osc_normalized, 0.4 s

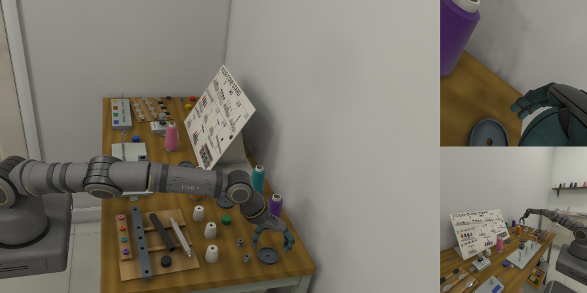R 697 -206 43, 0 0 -100, 97 -26 0, 70, tips 13 -2 104, 18 81 105, 3 81 105. Base. Camera 314 -892 780, 26 82 -51, 97 -24 10

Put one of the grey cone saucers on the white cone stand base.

[-0.005, -0.001, -0.123, 0.000, 0.000, 0.000, -0.75, 0.000, 0.000, 0.000, 0.000, 0.000, 0.000, 0.000, 0.000, 0.000, 0.000, 0.000, 0.000]
